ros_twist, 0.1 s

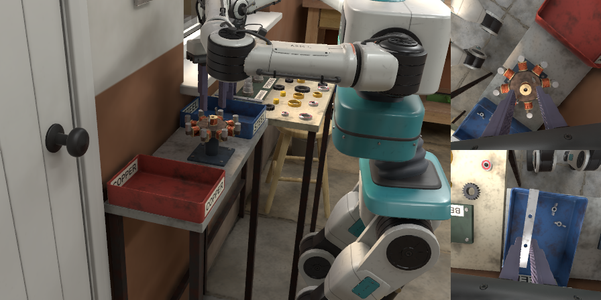R 437 -248 87, 0 1 -100, 17 99 0, 16. L 442 6 149, 0 1 -100, 78 62 0, 42. Base. Camera 211 1196 619, 14 -88 -44, -98 -18 4

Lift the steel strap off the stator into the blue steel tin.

right_twist: {linear: {x: 0.019, y: -0.003, z: -0.142}, angular: {x: 0.00, y: 0.00, z: 0.00}}
right_gripper: {position: 0.000}
left_twist: {linear: {x: 0.000, y: -0.006, z: -0.082}, angular: {x: 0.00, y: 0.00, z: 0.00}}
left_gripper: {position: 0.042}
cmd_vel: {linear: {x: 0.000, y: 0.000}, angular: {z: 0.00}}
